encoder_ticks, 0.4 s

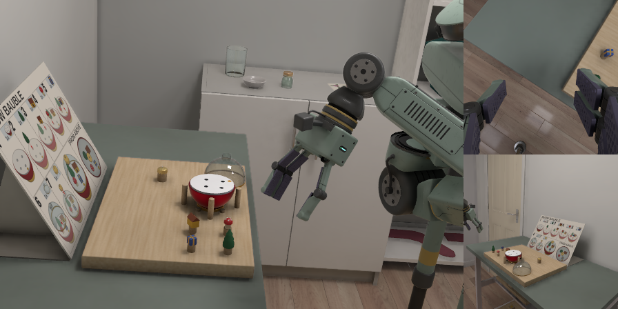R joints -112 105 44 126 -104 -98 122, 514 263 191, 43 29 -86, 59 -81 2, 75. Torso joints 518. Camera 618 1220 671, 0 -92 -39, -100 -4 9
770,3239,2551,3482,860,930,3439,75,518

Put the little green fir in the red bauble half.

944,3316,2563,3449,832,846,3263,36,519
